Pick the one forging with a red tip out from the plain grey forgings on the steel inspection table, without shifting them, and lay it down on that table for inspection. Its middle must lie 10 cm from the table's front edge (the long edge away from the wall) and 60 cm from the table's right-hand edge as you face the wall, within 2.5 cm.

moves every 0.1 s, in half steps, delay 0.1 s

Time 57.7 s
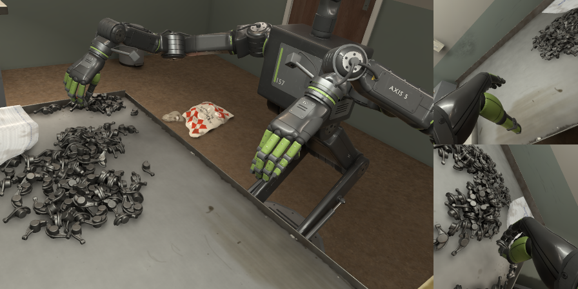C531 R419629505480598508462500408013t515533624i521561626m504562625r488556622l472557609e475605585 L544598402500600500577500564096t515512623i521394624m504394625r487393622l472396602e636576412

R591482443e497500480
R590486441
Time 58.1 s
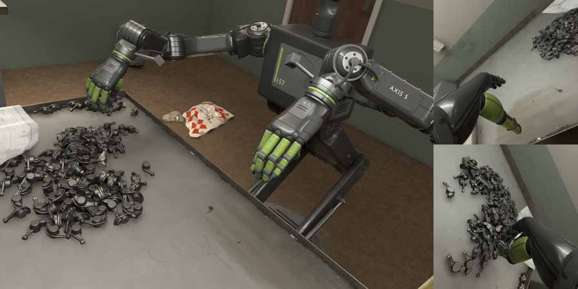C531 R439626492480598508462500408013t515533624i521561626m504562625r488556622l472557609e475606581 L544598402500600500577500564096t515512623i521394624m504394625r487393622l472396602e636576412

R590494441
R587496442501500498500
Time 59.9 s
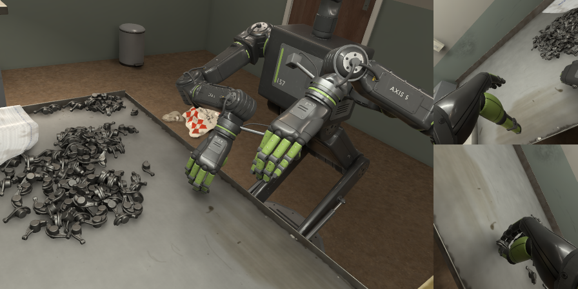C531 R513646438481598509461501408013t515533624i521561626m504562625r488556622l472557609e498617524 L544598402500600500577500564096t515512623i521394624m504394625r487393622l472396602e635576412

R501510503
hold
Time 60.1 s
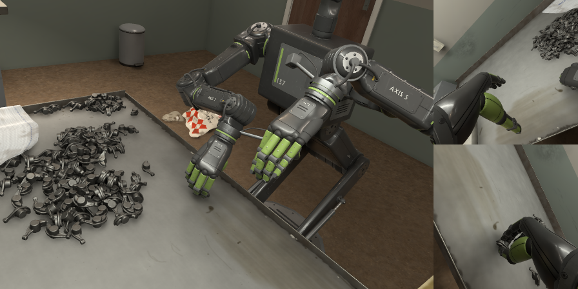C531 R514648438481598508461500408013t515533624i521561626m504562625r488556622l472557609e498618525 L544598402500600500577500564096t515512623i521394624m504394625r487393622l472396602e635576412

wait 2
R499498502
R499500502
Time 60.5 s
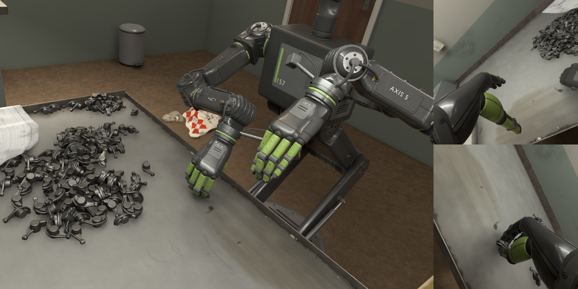C531 R514649438481598508461500408013t515533624i521561626m504562625r488556622l472557609e498618525 L544598402500600500577500564096t515512623i521394624m504394625r487393622l472396602e635576412

R501502503
R501502503
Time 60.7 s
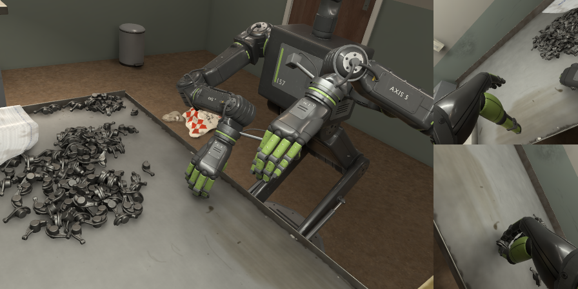C531 R514649438481598508461500408013t515533624i521561626m504562625r488556622l472557609e498618525 L544598402500600500577500564096t515512623i521394624m504394625r487393622l472396602e635576412

R501496503
hold
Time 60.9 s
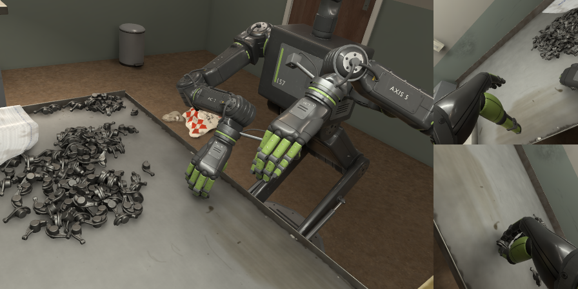C531 R514649438481598508461500408012t515533624i521560626m504561625r488556622l472557609e498618525 L544598402500600500577500564096t515512623i521394624m504394625r487393622l472396602e635576412

hold
R499498502
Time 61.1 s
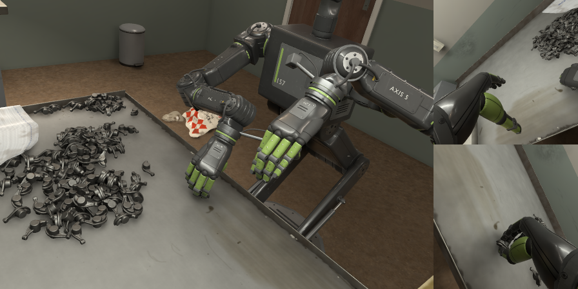C531 R514649438481598508461500408012t515533624i521561626m504561625r488556622l472557609e498618525 L544598402500600500577500564096t515512623i521394624m504394625r487393622l472396602e635576412

hold
hold
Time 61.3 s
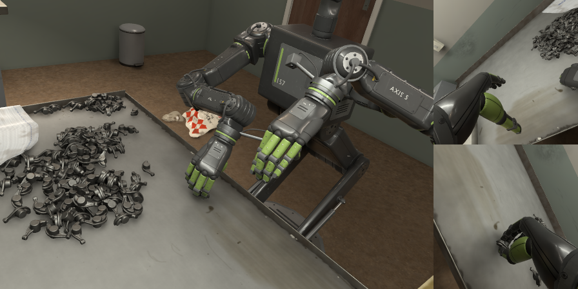C531 R514649438481598508461500408012t515533624i521560626m504561625r488556622l472557609e498618525 L544598402500600500577500564096t515512623i521394624m504394625r487393622l472396602e635576412

Rt502509498i499493498m500497499
Rt500502500i500499500m500499500
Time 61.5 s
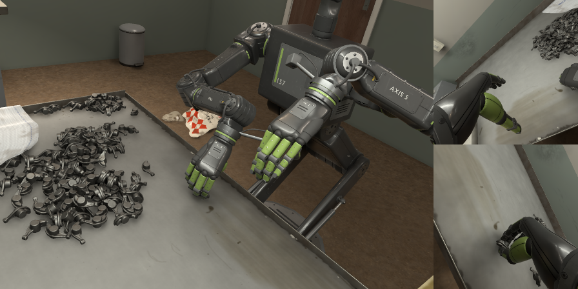C531 R514649438481598508461500408012t515533624i521561626m504561625r488556622l472557609e498618525 L544598402500600500577500564096t515512623i521394624m504394625r487393622l472396602e635576412

Rt500498500i500502500m500502500r500502500l500502500
Rt500497500i500504500m500504500r500504500l500504500
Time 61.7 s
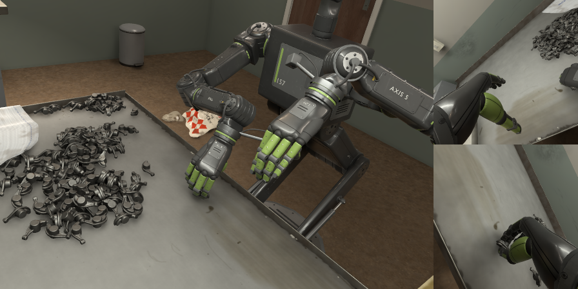C531 R514649438481598508461500408014t516532624i521561626m504561625r488556622l472557609e498618525 L544598402500600500577500564096t515512623i521394624m504394625r487393622l472396602e635576412

Rt500493500i500509500m500508500r500512500l500508500
Rt500492500i500509500r500510500l500511500
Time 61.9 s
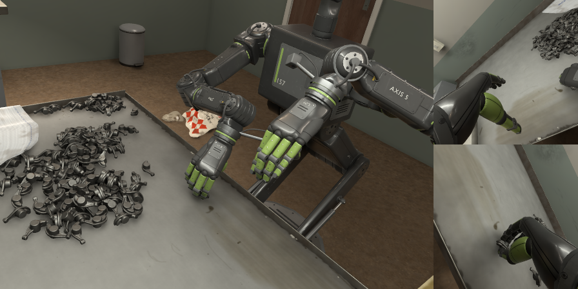C531 R514649438481598508461500408017t515531624i521563626m504563625r488557622l472559609e498618525 L544598402500600500577500564096t515512623i521394624m504394625r487393622l472396602e635576412

Rt500495500i500505500m500504500r500509500l500511500
Rr500505500
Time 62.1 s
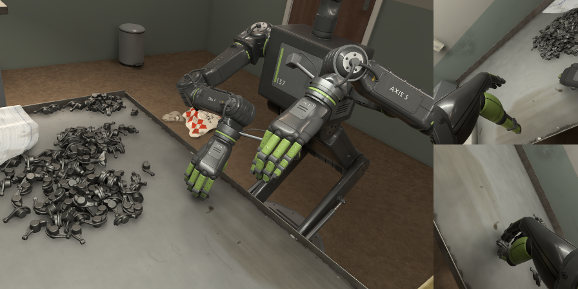C531 R514649438481598508461500408027t515526625i521569626m504568625r487565622l472565609e498618525 L544598402500600500577500564096t515512623i521394624m504394625r487393622l472396602e635576412

hold
Ri500499500
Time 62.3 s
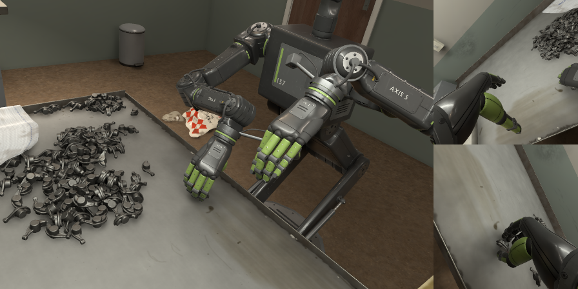C531 R514649438481598508461500408031t515524624i521570626m504569625r487569622l472571609e498618525 L544598402500600500577500564096t515512623i521394624m504394625r487393622l472396602e635576412

R501492503t500491500i500508500m500509500r500509500l500508500
R501480503t500481500i500518500m500516501r500519500l501516500
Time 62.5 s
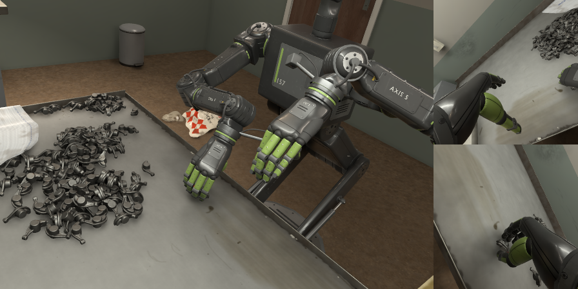C531 R514649438481598508461500408030t515524624i521570626m504570625r487570622l472572609e498618525 L544598402500600500577500564096t515512623i521394624m504394625r487393622l472396602e635576412

R501462503m500516500
R500438506m500511500l501508500
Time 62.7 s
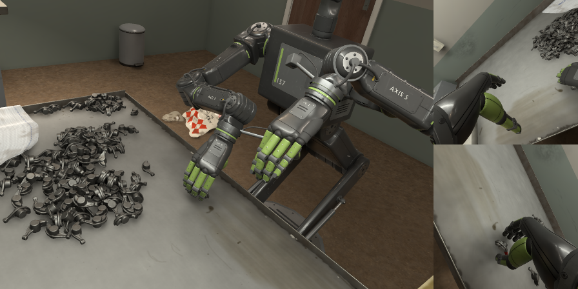C531 R514646438481598508461500408053t515513625i521581626m504580626r487582622l473583610e498618525 L544598402500600500577500564096t515512623i521394624m504394625r487393622l472396602e635576412

R499420513
R502408522
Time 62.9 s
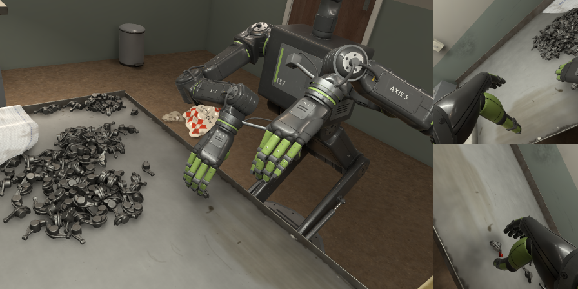C531 R514639439481598508461500408066t515506624i521587626m504587625r487588622l473588609e497615524 L544598402500600500577500564096t515512623i521394624m504394625r487393622l472396602e635576412

R504414529l500501500e478444496
R501432530l499502500e470438505
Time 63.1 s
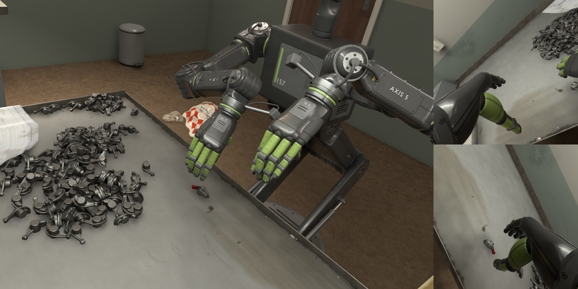C531 R514629441481598508462500408067t515505624i521588626m504588625r487589622l473587609e496611523 L544598402500600500577500564096t515512623i521394624m504394625r487393622l472396602e635576412

R501456524l499503499e478452506
R501478513
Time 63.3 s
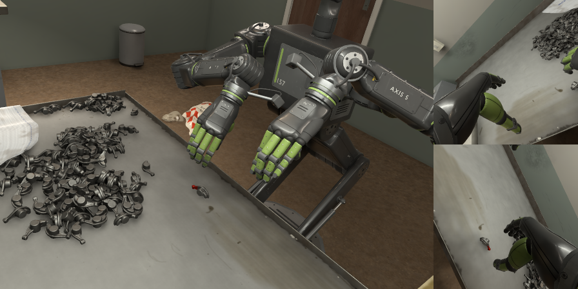C531 R514623444481598508461500408068t515505624i521588626m504588625r487589622l473589609e493604523 L544598402500600500577500564096t515512623i521394624m504394625r487393622l472396602e635576412

hold
hold
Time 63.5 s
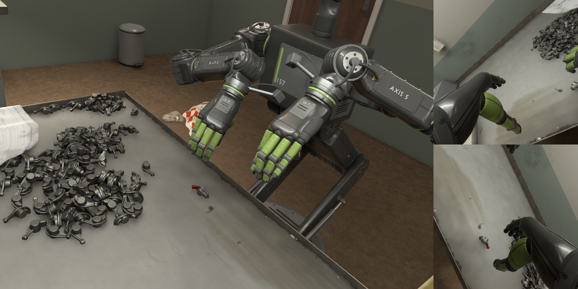C531 R514621445481598508461500408068t515505624i521588626m504588625r487589622l473588610e491601524 L544598402500600500577500564096t515512623i521394624m504394625r487393622l472396602e635576412

hold
R501498503
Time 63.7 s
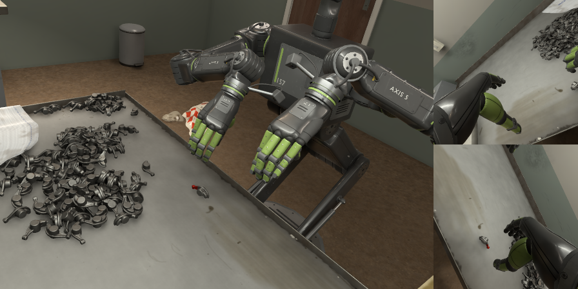C531 R514621445481598508461500408068t515505624i521588626m504588625r487589622l473587610e491601524 L544598402500600500577500564096t515512623i521394624m504394625r487393622l472396602e635576412

hold
hold
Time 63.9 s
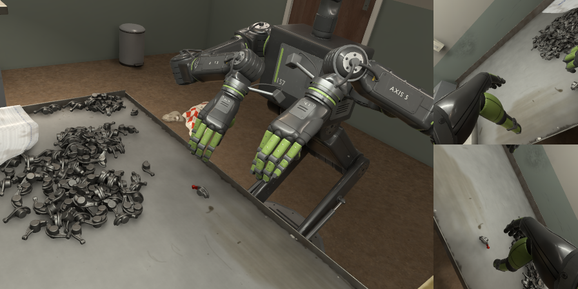C531 R514621445481598508461500408068t515505624i521588626m504588625r487589622l473587610e491601524 L544598402500600500577500564096t515512623i521394624m504394625r487393622l472396602e635576412

hold
hold
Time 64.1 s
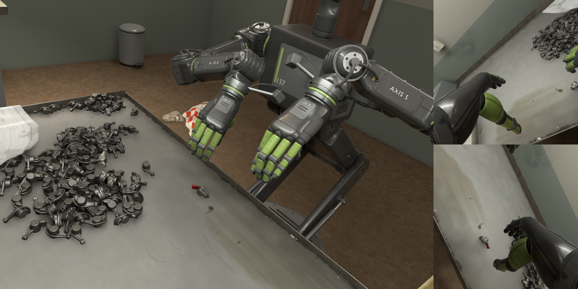C531 R514621445481598508461500408068t515505624i521588626m504588625r487589622l473587610e492601524 L544598402500600500577500564096t515512623i521394624m504394625r487393622l472396602e635576412

hold
hold
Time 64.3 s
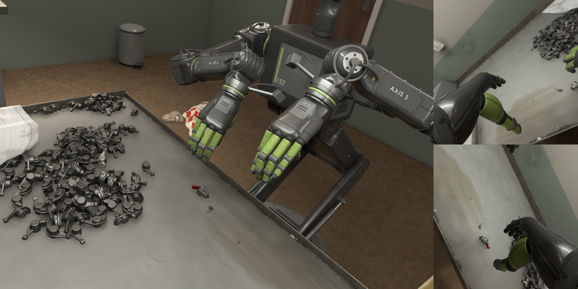C531 R514621445481598508461500408068t515505624i521588626m504588625r487589622l473587610e492601524 L544598402500600500577500564096t515512623i521394624m504394625r487393622l472396602e635576412

done
